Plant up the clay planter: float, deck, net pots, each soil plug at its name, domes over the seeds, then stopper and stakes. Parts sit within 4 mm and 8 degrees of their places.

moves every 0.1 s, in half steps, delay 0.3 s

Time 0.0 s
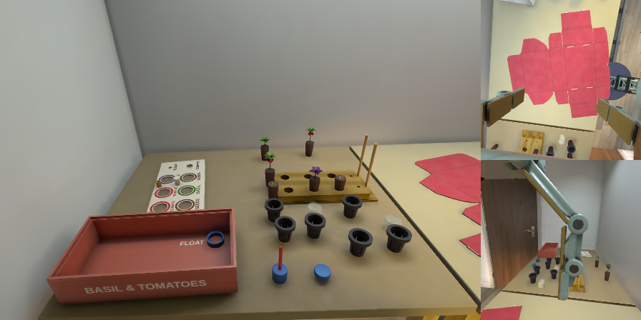C529 R674552388500600500500500400176e675375315

hold
B504500500
B516500500
B530500500
B543500500
B550500500
B552500500
B549500501
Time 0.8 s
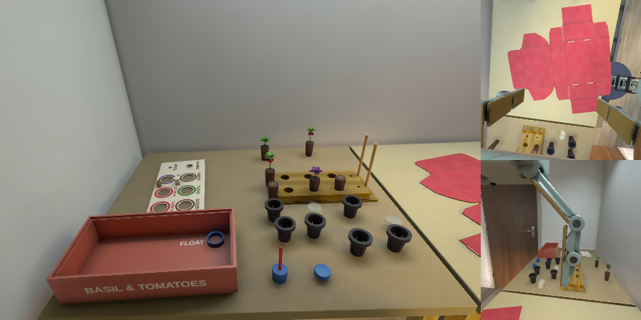C529 R665552388499600500500500400176e669375315

B539500500
B520500500
hold
hold
hold
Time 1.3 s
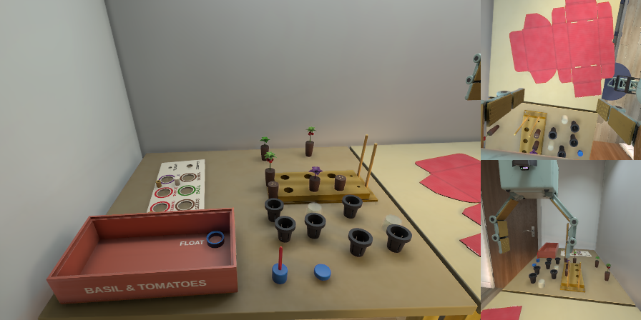C529 R640552388501600500500500400176e642375315

hold
hold
R489502497500504500460
R474506492500508500460
R450514483500516500460
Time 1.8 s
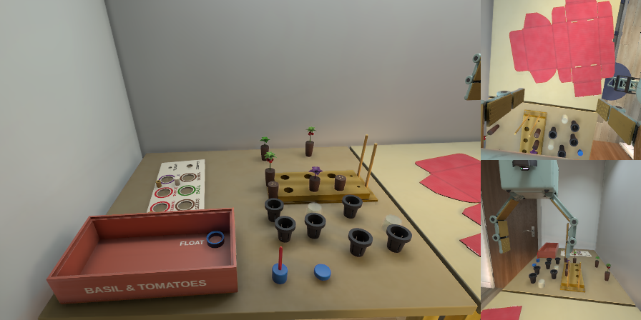C529 R641552388500600500500500400176e641375315

R430520474500524500460
R412522468500530500460
R403524465500534500460
R400526465499536501460
R399526464500536503460
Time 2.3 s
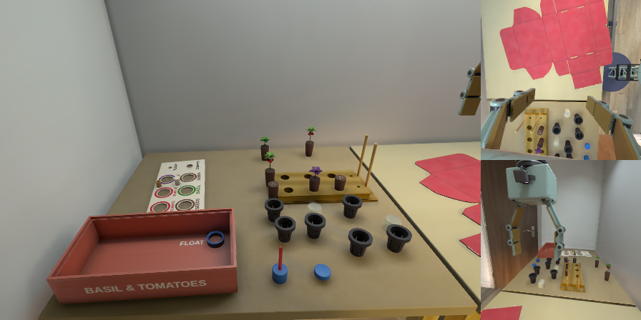C529 R628556384500600500485500401127e635375315

R400526465500536503460
R400524462499534504460
R400528465499534504463
R400526465499536504500
R399526464499536504500
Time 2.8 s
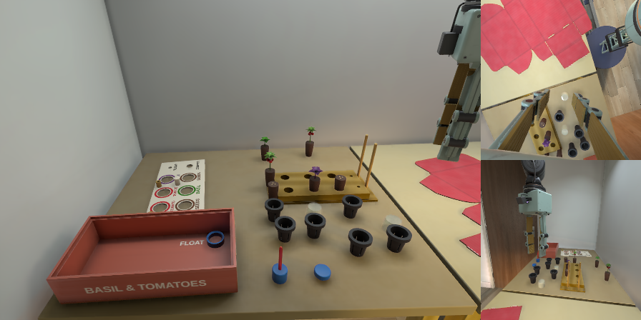C529 R601563374502600501452501412055e618377315

R400526465499536504500
R400526465500534503500
R399526466500534503500
R399526464500536506500
R399526464500536506500
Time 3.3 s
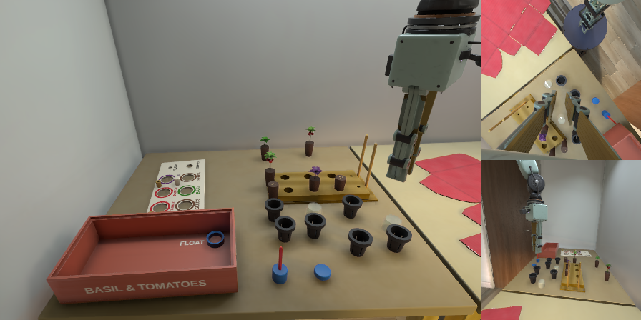C529 R574570364502600500426502433025e599381314

R399526464499536504500
R398526465499536504500
R399528466499536504500
R402526466499534504500
R405526466500534506500
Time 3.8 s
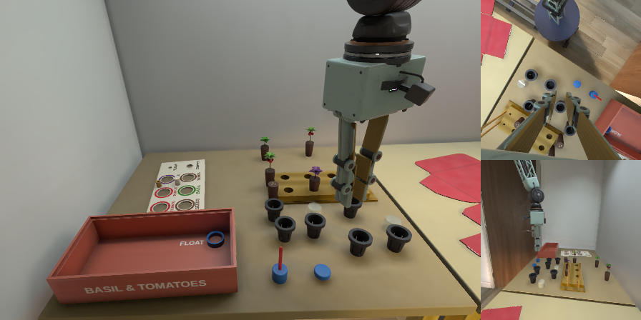C529 R547577354502600500407502462025e580387311

R409524468500532506500
R425522474499526504500
R443520481499520504500
R466518489
R483516495
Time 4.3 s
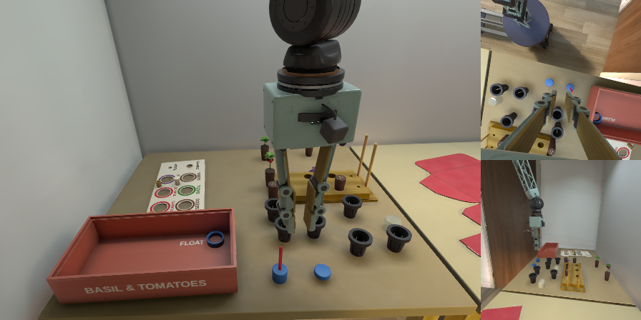C529 R521584345502600500400502493025e561395306

R494514500500500503500
R499508501
hold
hold
hold
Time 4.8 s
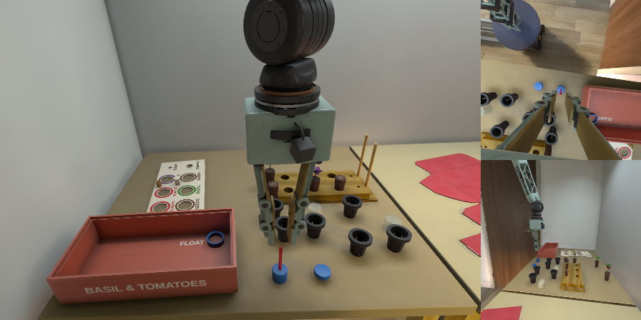C529 R515589343501600500400501500025e554399305

R500514500
R501530499
R501550499
R503558500
R499548501
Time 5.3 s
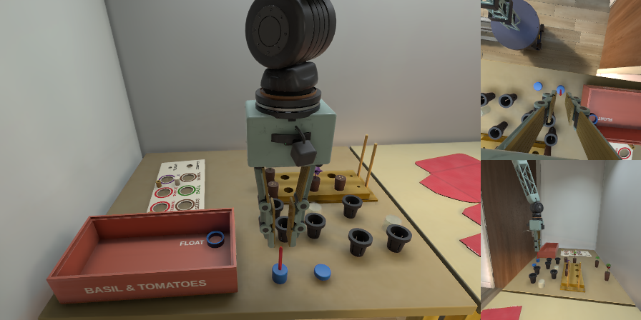C529 R515591343500600500400500500025e554400306

R500530500501500501475
R500512500
hold
R500502500
hold
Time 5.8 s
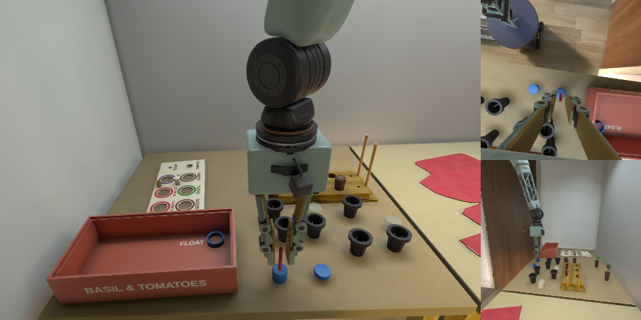C529 R515602343500600500400500500021e549409311

hold
hold
hold
hold
R500488500
R499472501
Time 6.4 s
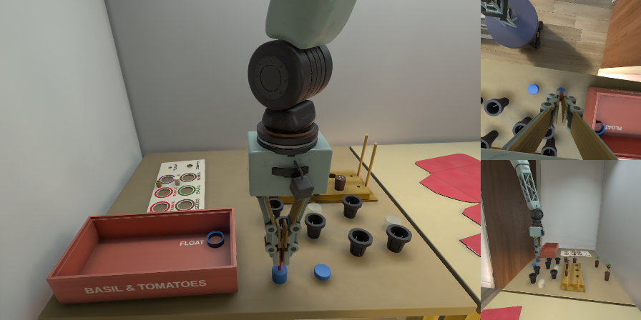C529 R515602343500600501400500500005e548409311

R494448503
R485430510
R466420523
R448424539
R432444551
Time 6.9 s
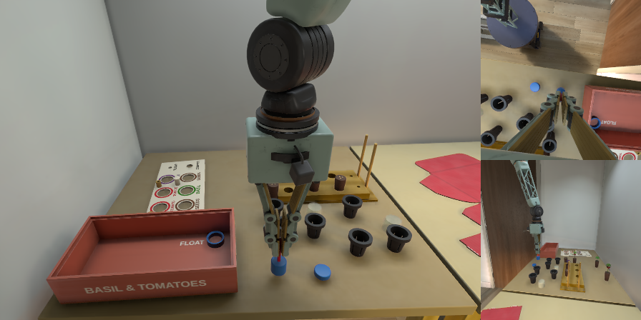C529 R514594343499600501400499500005e551405309

R419462558
R415482562
R415498562
R420518557501500504500
R433538546
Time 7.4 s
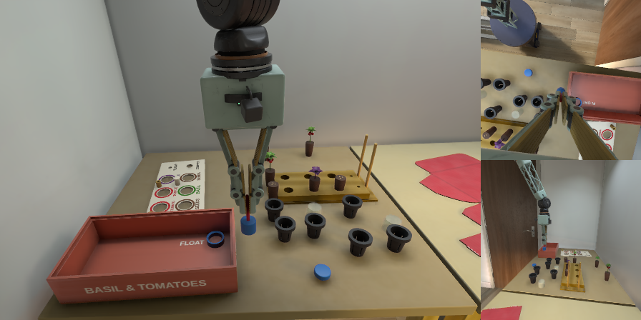C529 R497578355501600500400501500005e552401305

R455548532
R476548516
R490536507
R496524501
R499512499
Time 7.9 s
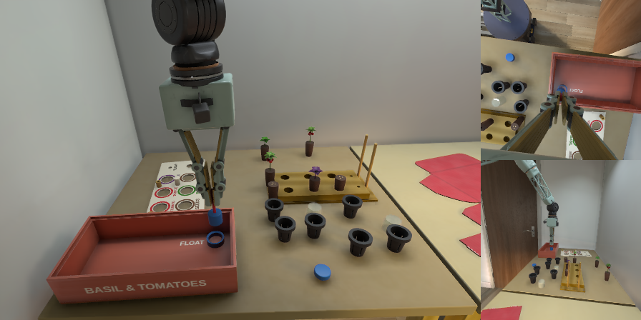C529 R481585368501600499400501500005e542416313

R500506500
R500504500
hold
hold
hold
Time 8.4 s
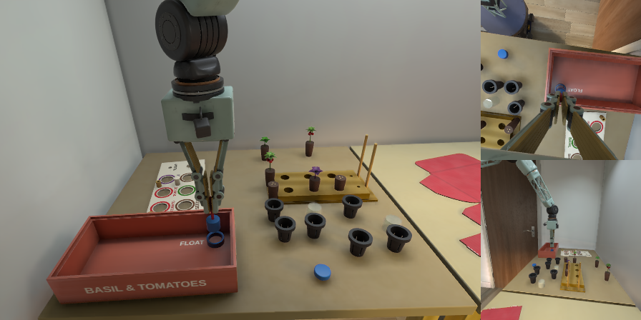C529 R480590368500600500400500500005e541419314

R500510500
R503520500
R503530500
R501534499
R500532500
R500526500
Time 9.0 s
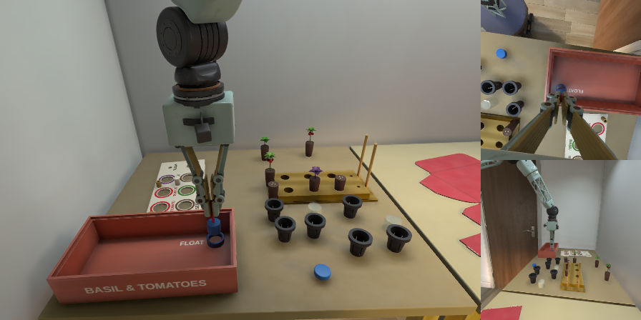C529 R480593368500600500400500500005e540421315

R500518500
R500516500
hold
hold
hold
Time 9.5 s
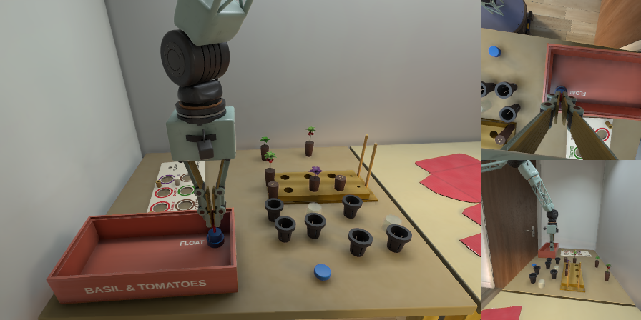C529 R480600368500600500400500500005e538426317

R500502500500500500513
hold
hold
hold
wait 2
R500494500
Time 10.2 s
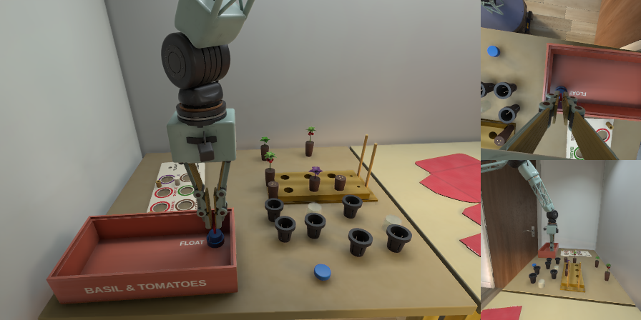C529 R480601368500600500400500500016e538426317

R500482500
R499464501
R497446503
R490446519501500499520
R475462543501498499500
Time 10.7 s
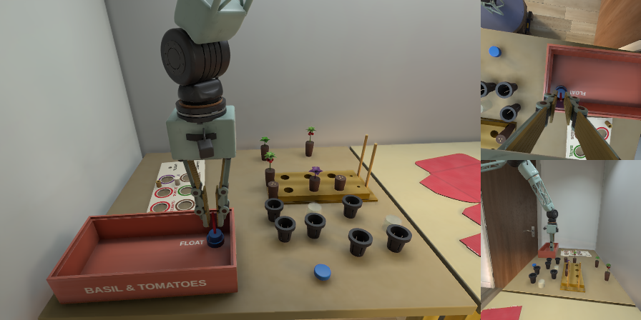C529 R480598368499600500400499500019e538425317

R462490566501496499500
R453510583504494499500
R451518591507492501500
R448522597509492503500
R449522596509492503500
